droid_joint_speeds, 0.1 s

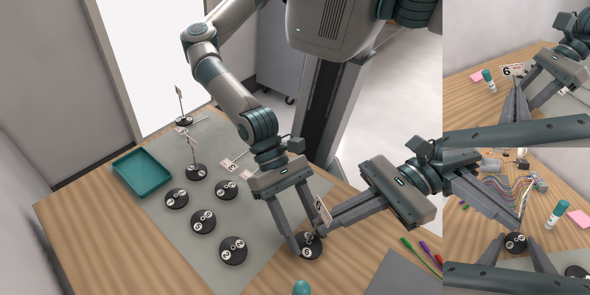R joints 78 -6 -95 68 -100 32 0, 655 343 19, 20 74 -64, 97 -26 0, 59. L joints 75 79 -95 118 -143 16 -135, 644 355 78, 77 -44 -47, -50 -87 0, 3. Torso joints 671. Camera 937 405 524, -48 -54 -69, -72 70 -4

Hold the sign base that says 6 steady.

[0.00, 0.00, 0.00, 0.00, 0.00, 0.00, 0.00, 0.62, -0.09, -0.01, 0.04, -0.02, -0.11, -0.03, 0.07, 1.00, 0.000]
